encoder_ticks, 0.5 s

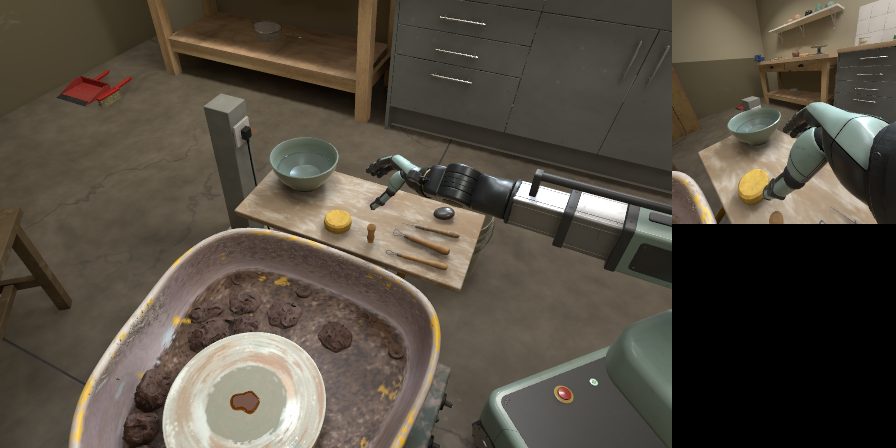R joints -39 86 65 65 142 30 -88, 640 426 130, 36 59 -73, 93 -32 20, 86, tips 15 -4 124, 21 97 126, 4 98 125, -12 98 122. Torso joints 365. Camera -78 778 794, 67 -24 -70, -34 -94 0
1608,3024,65,65,3661,2393,1044,86,15,-4,124,21,97,126,4,98,125,-12,98,122,365

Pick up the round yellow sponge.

1608,3032,65,65,3670,2400,1034,86,15,-4,124,21,97,126,4,98,125,-12,98,122,345
